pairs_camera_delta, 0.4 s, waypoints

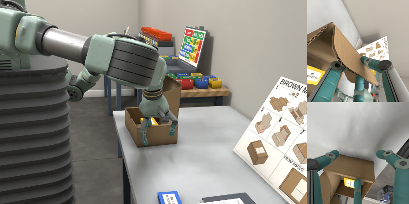R 7 101 1050, 6 82 57, -99 -2 12, 93, tips 0 -54 147, 47 27 147, -48 27 146. L 37 -103 1190, 85 52 -5, 51 -85 -10, 0, tips 0 15 147, 4 0 144, -5 2 146. Base. Camera 478, 2 -96 -29

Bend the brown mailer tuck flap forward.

R: position x=+0 y=+11 z=+0 rotation rx=-2.2 ry=-0.3 rz=-0.3 grip=-15 thumb thumb_x=+0 thumb_y=+0 thumb_z=+0 index index_x=+0 index_y=+0 index_z=+0 middle middle_x=+16 middle_y=-1 middle_z=+0 | L: position x=+24 y=+37 z=+20 rotation rx=+1.9 ry=+0.9 rz=-4.2 grip=+19 thumb thumb_x=+0 thumb_y=-23 thumb_z=-13 index index_x=-22 index_y=+10 index_z=-18 middle middle_x=+27 middle_y=+11 middle_z=-21 | base forward=+0 left=+0 turn_left=+0.0
